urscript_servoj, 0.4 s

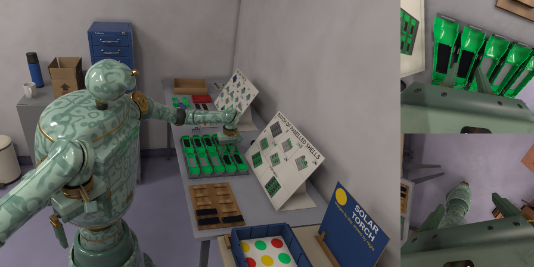R joints 117 93 -61 139 -127 164 -173, 238 -363 317, 1 1 -100, -43 -90 -1, 110. L joints 41 53 -19 96 113 -139 9, 476 428 73, 1 0 -100, -88 -47 -1, 40. Torso joints 295. Base. Camera 601 -789 895, -19 84 -51, 97 25 6
servoj([2.0386, 1.6239, -1.0701, 2.4338, -2.2191, 2.8700, -3.0227]) # right
rq_move(0) # right
servoj([0.7102, 0.9276, -0.3378, 1.6755, 1.9648, -2.4291, 0.1541]) # left
rq_move(162) # left
set_torso([0.295])
set_base([0.000, 0.000, 0.0000])

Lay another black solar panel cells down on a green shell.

servoj([2.0385, 1.6249, -1.0715, 2.4339, -2.2176, 2.8670, -3.0212]) # right
servoj([0.8515, 0.8975, -0.5973, 1.8368, 2.0368, -2.4115, 0.8238]) # left
